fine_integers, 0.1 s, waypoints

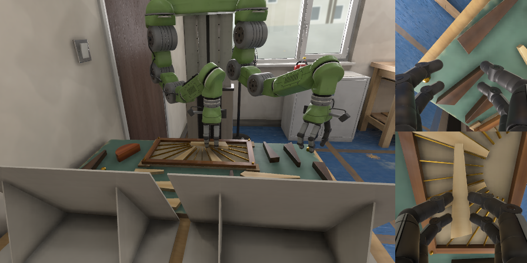R 392 52 80, 1 -1 -100, -100 0 -1, 18, tips 19 -18 146, 18 16 145, -18 20 146, -18 -21 146. L 414 408 96, 0 0 -100, 69 -72 0, 53, tips 18 35 146, 18 -34 146, -18 -34 146, -18 34 147. Base. Camera 1154 113 472, -90 -14 -41, -13 99 -4
39217,5161,8016,-22238,22173,-169,1779,1855,-1751,14553,1842,1628,14539,-1842,1988,14619,-1842,-2136,14637,41407,40806,9555,29161,11684,-10,5269,1842,3461,14636,1842,-3407,14649,-1842,-3407,14649,-1842,3401,14672,0,0,0

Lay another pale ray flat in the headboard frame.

34826,12044,7552,-19071,24911,19,293,1855,-742,14145,1842,268,13984,-1842,219,13917,-1842,-277,13983,41435,40733,9565,29152,11680,-8,5321,1842,3469,14634,1842,-3456,14693,-1842,-3456,14693,-1842,3424,14692,-38,26,1
